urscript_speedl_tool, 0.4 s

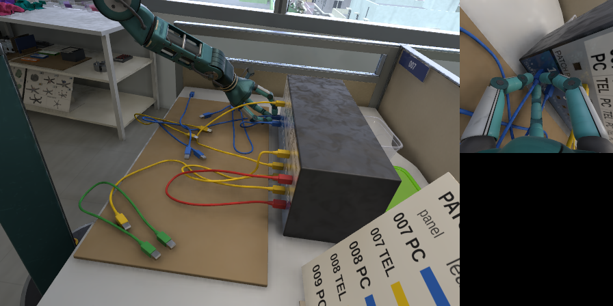R 150 392 782, 83 55 -10, 17 -41 -89, 13, tips 0 -15 152, 13 8 152, -12 7 152. Base. Camera 442, 4 57 82, 100 -7 0

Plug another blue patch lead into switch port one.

speedl(in_tool([-0.001, -0.001, -0.008, 0.00, 0.00, 0.00]), a=5)
rq_move(216)
set_thumb([0.000, -0.004, -0.001])
set_index([0.003, 0.001, 0.000])
set_middle([-0.009, 0.005, 0.001])
set_base([0.000, 0.000, 0.000])
